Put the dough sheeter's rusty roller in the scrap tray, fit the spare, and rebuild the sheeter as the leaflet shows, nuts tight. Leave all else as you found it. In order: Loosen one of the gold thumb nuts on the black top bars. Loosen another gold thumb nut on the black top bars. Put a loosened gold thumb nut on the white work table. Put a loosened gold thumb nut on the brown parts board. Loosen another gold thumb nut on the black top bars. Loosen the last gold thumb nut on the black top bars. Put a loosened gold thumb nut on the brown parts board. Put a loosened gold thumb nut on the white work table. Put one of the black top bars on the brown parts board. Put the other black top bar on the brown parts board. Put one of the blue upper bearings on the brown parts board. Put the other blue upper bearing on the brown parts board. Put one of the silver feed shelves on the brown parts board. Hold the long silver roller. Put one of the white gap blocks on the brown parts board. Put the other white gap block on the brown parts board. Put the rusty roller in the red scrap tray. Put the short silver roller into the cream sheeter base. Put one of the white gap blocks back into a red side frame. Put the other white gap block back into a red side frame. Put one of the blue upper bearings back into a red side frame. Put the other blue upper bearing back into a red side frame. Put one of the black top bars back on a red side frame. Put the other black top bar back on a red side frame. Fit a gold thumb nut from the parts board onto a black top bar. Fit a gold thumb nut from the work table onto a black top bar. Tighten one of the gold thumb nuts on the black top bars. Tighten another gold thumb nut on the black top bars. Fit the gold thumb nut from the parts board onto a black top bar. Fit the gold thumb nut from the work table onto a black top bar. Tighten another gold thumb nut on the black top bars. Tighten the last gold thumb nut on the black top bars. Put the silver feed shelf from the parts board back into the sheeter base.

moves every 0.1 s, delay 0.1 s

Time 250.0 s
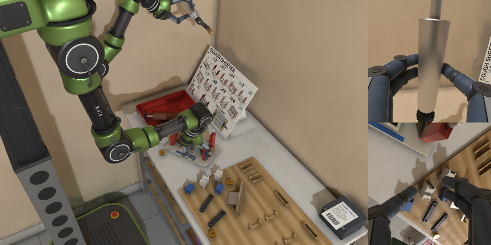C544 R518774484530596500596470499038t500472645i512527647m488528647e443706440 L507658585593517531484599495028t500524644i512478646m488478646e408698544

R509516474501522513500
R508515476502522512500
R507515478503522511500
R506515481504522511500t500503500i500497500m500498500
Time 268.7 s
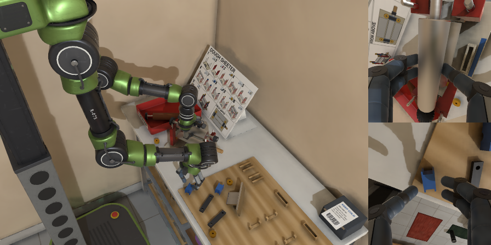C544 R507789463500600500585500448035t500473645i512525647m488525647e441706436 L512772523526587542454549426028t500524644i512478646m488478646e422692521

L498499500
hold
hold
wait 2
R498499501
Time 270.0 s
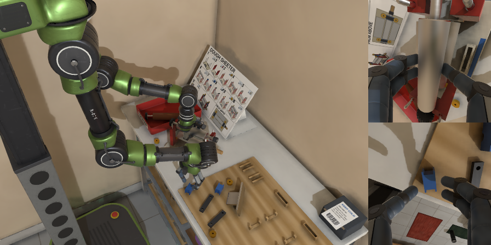C544 R507789463500600500585500448035t500473645i512525647m488525647e441706436 L512773523526587541454549426028t500524644i512478646m488478646e422692521

L500515503
L499516502497500504500
L498514501
L497511500
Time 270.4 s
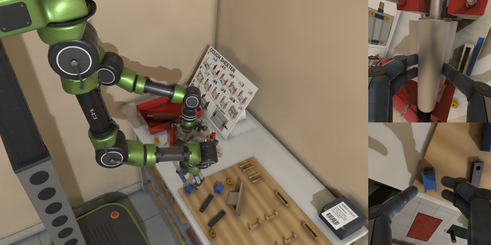C544 R507789463500600500585500448035t500473645i512525647m488525647e441706436 L512777523520590538451543424028t500524644i512478646m488478646e429688522

hold
L498502500
hold
hold
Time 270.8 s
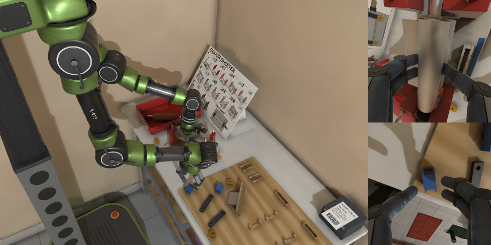C544 R507789463500600500585500448035t500473645i512525647m488525647e441706436 L512781523520591537451542424028t500524644i512478646m488478646e431686522

hold
R499506500500499500500 L499499500t500478491i500519493m500519493
R499513500500498500500 Lt500492498i500507498m500507498
R499518501500497500500 Lt500501500i500499500m500499500
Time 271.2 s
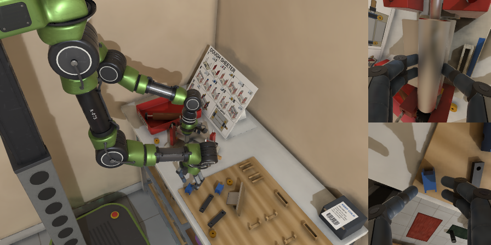C544 R507790463500600500585500448035t500473645i512525647m488525647e442706436 L512781523520591537451542424029t500524644i512478646m488478646e431686522

R499519501 Lt500502500i500498500m500498500
R499513501 Lt500503500i500497500m500497500
Rt500504500i500495500m500495500 L498498499t500503500i500496500m500496500
Rt500512500i500489500m500489500 L496487495t500506500i500494500m500494500
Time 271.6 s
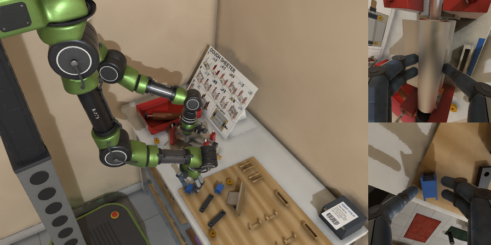C544 R507795463500600500587500450035t500473645i512525647m488525647e444706437 L512781523520591537451542424035t500528645i512475646m488475646e432685522

Rt500504499i500496499m500496499 L492474490500499500500t500504500
Rt500502500i500497500m500497500 L487468490498494501500t500502500
R498499500t500502499i500497499m500497499 L482469493496487502500i500499500m500499500
Rt500509498i500492498m500493498 L475475501493481503500
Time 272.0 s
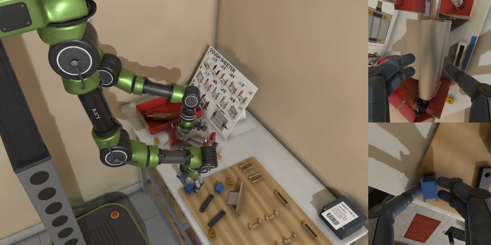C544 R507796463500600500587500450023t500479645i512519647m488519647e445706437 L510774520518591537453541422044t500532645i512470646m488470646e426689521

R499498500t500514495i500489496m500489496 L468482508492478503500t500501500
R500493500t500515494i500488496m500488496 L460488515492477502500t500497500i500503500m500503500
R499486502t500514495 L454493519492477502500t500498500i500501500m500501500
R497475509500499500500t500513495 L449496522492477501500t500495500i500504500m500504500
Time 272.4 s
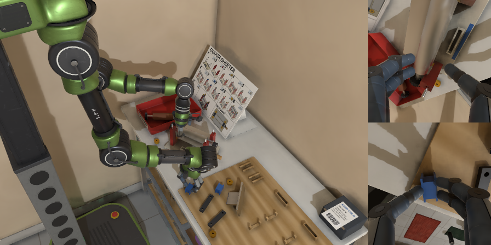C544 R507795463500600500587500450018t500482644i512517646m488517646e444706437 L500768523508595532472533410042t500531645i512471646m488471646e417695524

R494466520501498501500 L446499524492477501500t500500501i500500501m500500501
R492462535501499502500 L443501526492478501500t500498500i500502500m500502500
R490463548501500503500 L442503528492478500500t500501500i500499500m500499500
R490466558 L442505528491478500500
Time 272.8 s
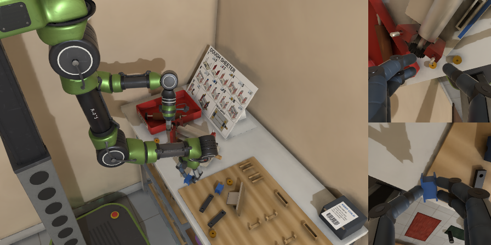C544 R506785470499600501587501451018t500482644i512517646m488517646e442706437 L483768530500597524496524403039t500529645i512472647m488472647e400702528

R490468563502501503500 L443506528491477499500i500500501m500499500
R489470565 L445507526492477498500i500501500m500501500
R489471565502501502500 L447507525492477498500i500501500m500501500
R488471565502501502500 L451506522493478497500t500496499i500503499m500503499
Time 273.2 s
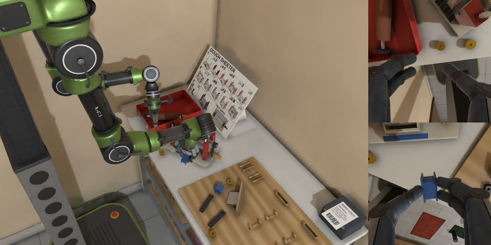C544 R503775490496600502587504450018t500482644i512517646m488517646e444706440 L465770539496599513521514403040t500529645i512472647m488472647e381706528

R489471565502502502500 L456505520493478497500t500499500i500501500m500501500
R488471565 L465504516493479497500t500497500i500503500m500503500
R488472565501502501500 L474503512494481497500t500501501i500499500m500500501
R487472565501502500500 L484502507495485497500i500499500m500499500
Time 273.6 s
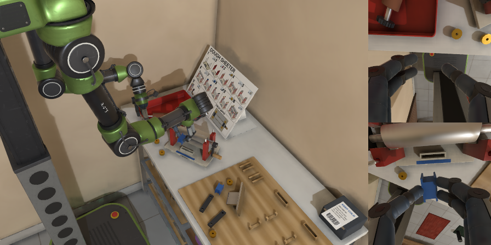C544 R499766511495600503586506449018t500482644i512517646m488517646e449704446 L451772545498600504544504410035t500527645i512474647m488474646e367706524

R485474563500502499500 L491501503497489498500i500499500m500499500
R483483556499502497500
R482495547498501496500 L498500500
R486512530498500495500
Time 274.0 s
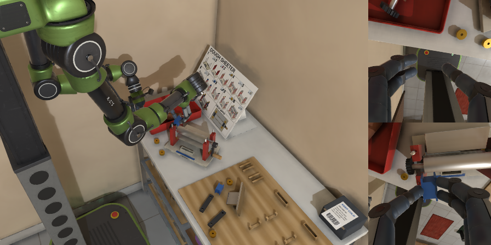C544 R494759531496600502585504447018t500482644i512517646m488517646e453702456 L449772546500600500555500416037t500528646i512473647m488474647e363706521

R492523515498500495500
R496522504
hold
R499505499500500499500
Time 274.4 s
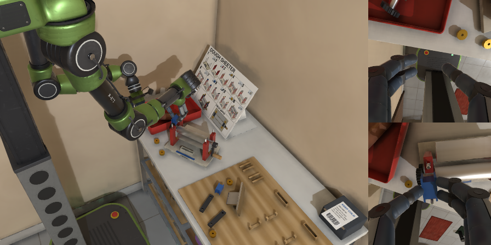C544 R492765537501600499585499447018t500482644i512517646m488517646e453701460 L448772547500600500555500416037t500528646i512473647m488474647e363706521

hold
hold
R500499499
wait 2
R500499498
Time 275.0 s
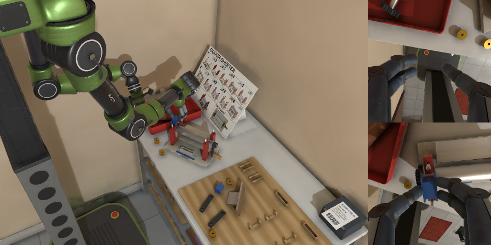C544 R492765537502600499585498447018t500482644i512517646m488517646e453701460 L448772546500600500555500416037t500528646i512473647m488474647e363706521

R500499498
R500499498
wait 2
R500502499
R500505499
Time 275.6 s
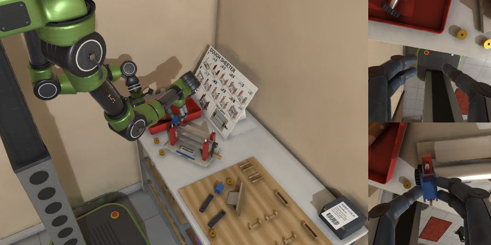C544 R492765536502600499585498447018t500482644i512517646m488517646e453701460 L448772546500600500555500416037t500528646i512473647m488474647e363706521

R500508499500501499500
R500509499
hold
R499504499500500500500
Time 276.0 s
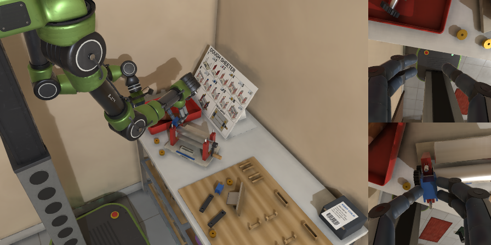C544 R492768536502600499584498446018t500482644i512517646m488517646e453701460 L448772546500600500555500416037t500528646i512473647m488474647e363706521

hold
hold
hold
R499501499
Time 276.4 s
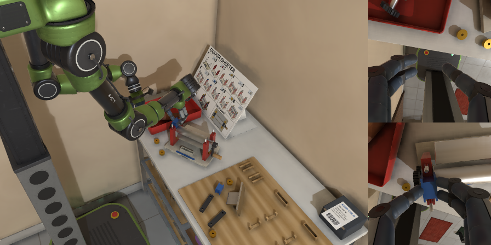C544 R492769536502600499584498446018t500482644i512517646m488517646e453701460 L448772546500600500555500416037t500528646i512473647m488474647e363706521

R499504500
R499510500
R499515500t500509497i500491497m500491497
R499513499500499500500t500503499i500497499m500497499
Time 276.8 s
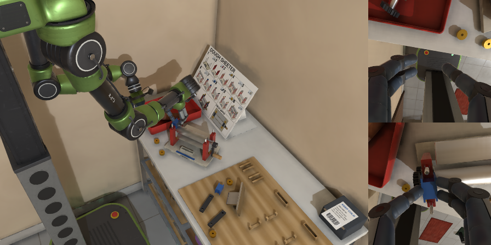C544 R492771537502600499584498446018t500482644i512517646m488517646e453701460 L448772546500600500555500416037t500528646i512473647m488474647e363706521

Rt500499500i500501500m500501500
Rt500498500i500502500m500502500
R499500499t500497500i500503500m500503500
R499493499t500496500i500503500m500503500
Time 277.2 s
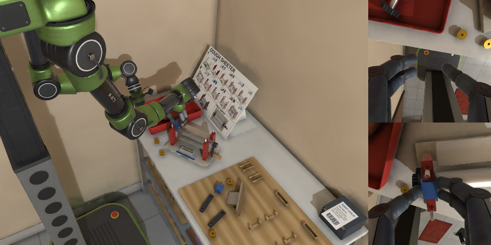C544 R492773537502600499585498447021t500481644i512519647m488519647e454700461 L448772546500600500555500416037t500528646i512473647m488474647e363706521

R499485499
R499476499i500503500m500503500
R500471497500499500500t500498501
R505471488500498500500i500502500
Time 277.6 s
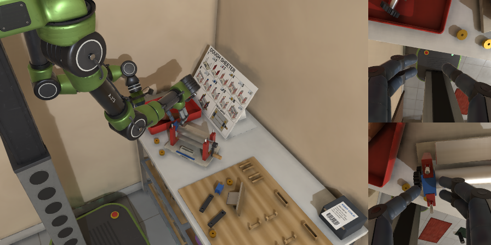C544 R492768537502600499585498447028t500477644i512522647m488522647e453701460 L448772547500600500555500416037t500528646i512473647m488474647e363706521

R511476476500496500500t500498501m500501500
R520488461500496500500i500501500m500501500
R526500449
R531510441500498500500
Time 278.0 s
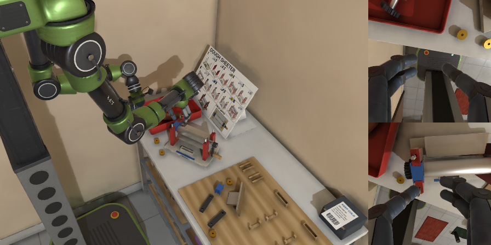C544 R496762529502600499587498450031t500475645i512524647m488524647e453702457 L448772547500600500555500416037t500528646i512473647m488474647e363706521

R533515438t500499500i500501500m500501500
R535518438
R535519438499500500500
R536520439
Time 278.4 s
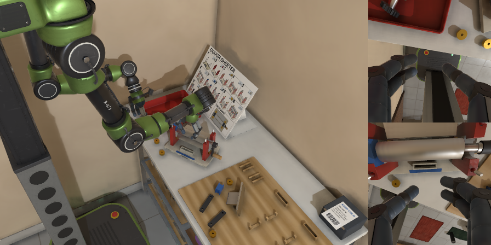C544 R507767509502600500587498451033t500475645i512525647m488524647e453703450 L448772546500600500555500416037t500528646i512473647m488474647e363706521

R537520439499501500500t500499500
R538519440
R538518440499502500500i500501500m500501500
R539518440
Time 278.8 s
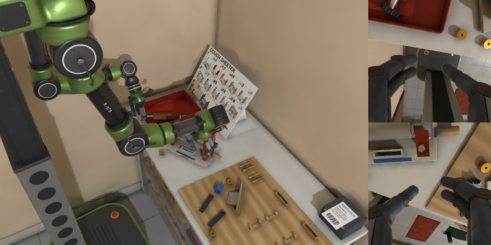C544 R520773490501600500587499451034t500474645i512525647m488525647e456703446 L448772546500600500555500416037t500528646i512473647m488474647e363706521

R539518441500502500500
R538520443500502500500
R534523448t500499500
R526527460500501500500
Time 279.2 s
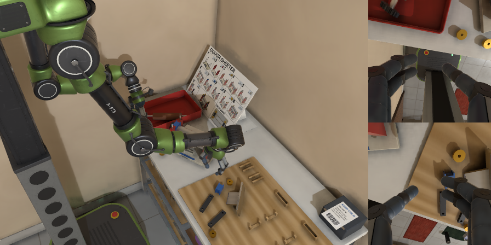C544 R532780471501600500586499449035t500474645i512525647m488525647e465701443 L448772546500600500555500416037t500528646i512473647m488474647e363706521

R517529474
R508522487
hold
hold
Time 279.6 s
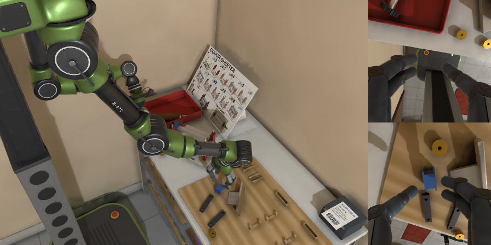C544 R538788463500600500586500448036t500473645i512526647m488525647e475696441 L449772546500600500555500416037t500528646i512473647m488474647e363706521

hold
hold
hold
hold
hold
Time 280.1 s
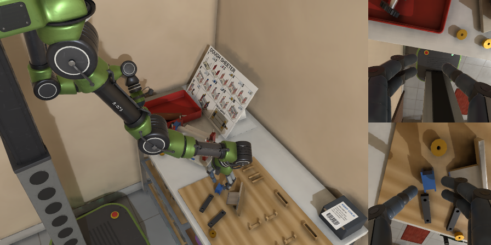C544 R539789463501600500585499448036t500473645i512526647m488525647e476696441 L448772546500600500555500416037t500528646i512473647m488474647e363706521

R498499501
hold
hold
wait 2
R498507500500499501500
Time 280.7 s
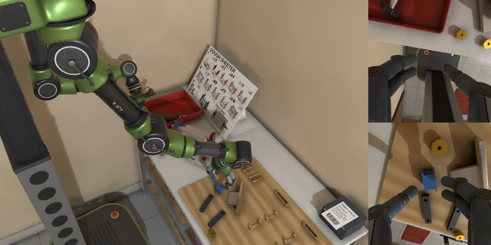C544 R538789463501600500585499448036t500473645i512526647m488525647e476696441 L448772546500600500555500416037t500528646i512473647m488474647e363706521

R498514500500497501500
R499519500500496500500
R500518500500495500500
R499513500
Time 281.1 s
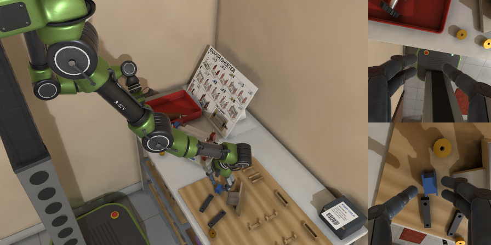C544 R538793463500600500587500451036t500473645i512526647m488525647e479694442 L448772546500600500555500416037t500528646i512473647m488474647e363706521

hold
hold
hold
hold
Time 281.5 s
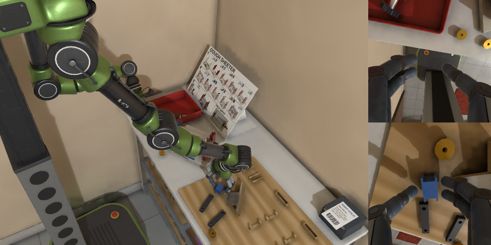C544 R538796463500600500588500453036t500473645i512526647m488525647e483692443 L449772546500600500555500416037t500528646i512473647m488474647e363706521

Rt500508500i500491500m500491500
Rt500502500i500498500m500499500
Rt500506499i500495499m500495499
Rt500505500i500494500m500495500
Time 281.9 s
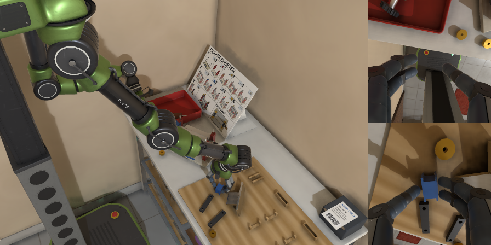C544 R538796463500600500588500453028t500477646i512521647m488522647e483692443 L448772546500600500555500416037t500528646i512473647m488474647e363706521

Ri500495500m500495500
Rt500504500i500495500m500496500
Rt500502499i500498499m500498499
Rt500508497i500494498m500494498
Rt500513494i500490496m500490496
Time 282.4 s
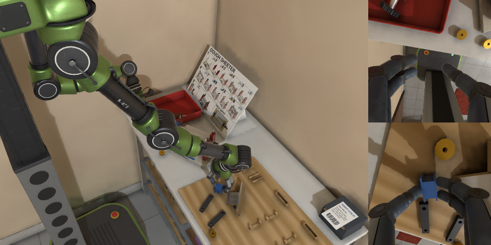C544 R538796463500600500588500453020t500480646i512518647m488518647e483692443 L449772546500600500555500416037t500528646i512473647m488474647e363706521

Rt500515494i500488496m500489496
R499496500
R499490500t500513495m500488496
R498481506501500501500
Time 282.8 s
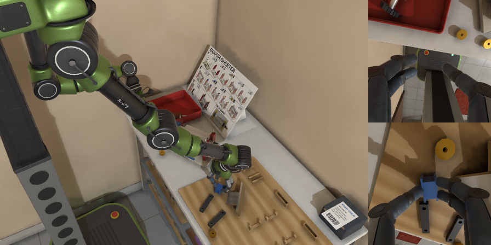C544 R538796463500600500588500453018t500483644i512517647m488518646e483692443 L449772546500600500555500416037t500528646i512473647m488474647e363706521

R496472517502501503500
R493465531503502504500
R491461545502503505500
R491458554502503504500
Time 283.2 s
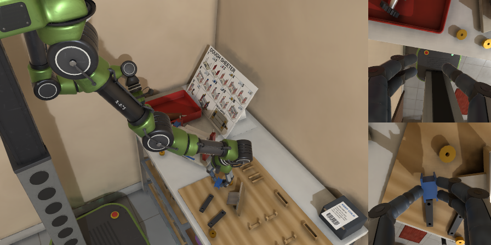C544 R537788467497600502588503452018t500482644i512517647m488517646e478695443 L448772546500600500555500416037t500528646i512473647m488474647e363706521

R491457559502504503500
R492455559502504502500
R493453558502505502500
R493452556501505501500
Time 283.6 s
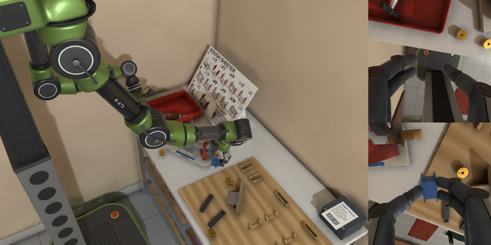C544 R535775486494600503585507449018t500482644i512517647m488517646e475696448 L449772546500600500555500416037t500528646i512473647m488474647e363706521

R492452555500504500500
R490462552499503498500
R486478548497501496500
R486500538497499494500
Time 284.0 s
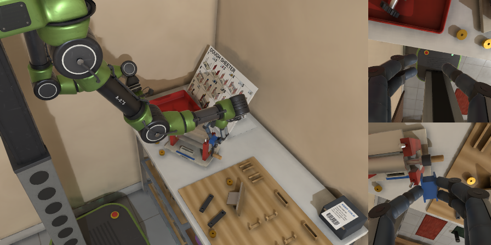C544 R533760503494600504583507445018t500482644i512517647m488517646e473695454 L448772546500600500555500416037t500528646i512473647m488474647e363706521

R489519523496497494500
R493525510497497495500
R496518503
R498509500500499498500
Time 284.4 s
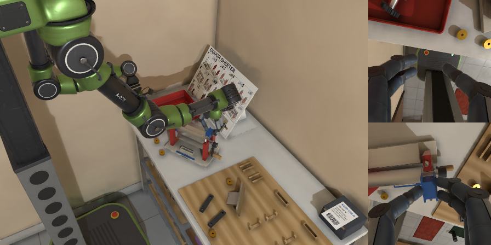C544 R529763513500600499584499446018t500482644i512517647m488517646e472695458 L448772546500600500555500416037t500528646i512473647m488474647e363706521

hold
R499500499
hold
hold
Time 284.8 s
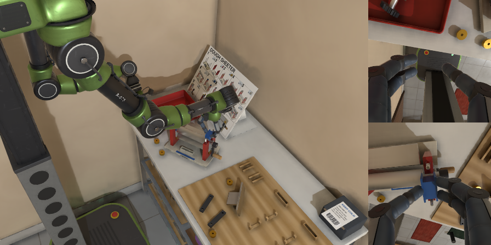C544 R529766513502600499585498447018t500482644i512517647m488517646e471695458 L448772546500600500555500416037t500528646i512473647m488474647e363706521

hold
R500502499t500512496i500487495
R500505499499501499500
R499508499
R499509500
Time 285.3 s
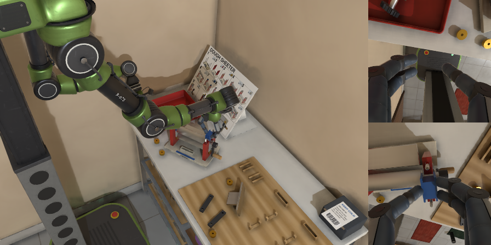C544 R529767513502600499584498446018t500482645i512517646m488517646e471695458 L448772546500600500555500416037t500528646i512473647m488474647e363706521

hold
R499503500
hold
hold
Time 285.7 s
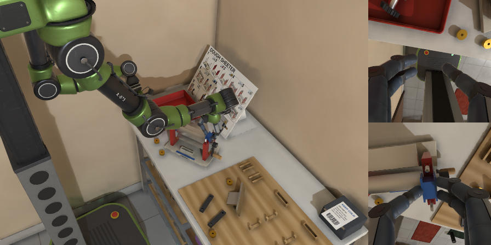C544 R529769513502600498584497446018t500482645i512517646m488517646e471695459 L448772546500600500555500416037t500528646i512473647m488474647e363706521

R499509499
R499517499t500510497i500491497m500492497
R499517499t500503499i500497499m500497499
Rt500499500i500501500m500501500
R499503500501499500500t500498500i500502500m500502500
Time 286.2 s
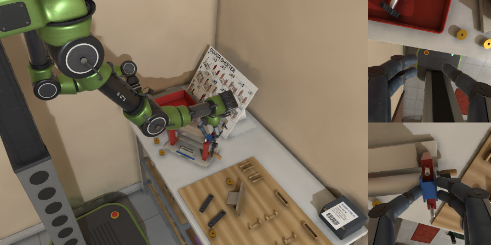C544 R529773513502600498584497446019t500482645i512517646m488517646e472694459 L448772546500600500555500416037t500528646i512473647m488474647e363706521

R499500499t500496500i500503500m500503500
R499489499i500503500m500503500
R499477500t500495501
R499468500i500503500m500502500
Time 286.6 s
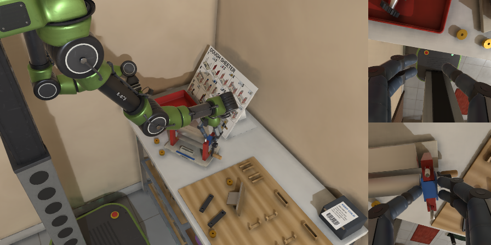C544 R529773513502600499585498447025t500479644i512520647m488521646e472694459 L448772546500600500555500416037t500528646i512473647m488474647e363706521

R499467500
R498476499m500501500
Rm500501500
Rt500499500
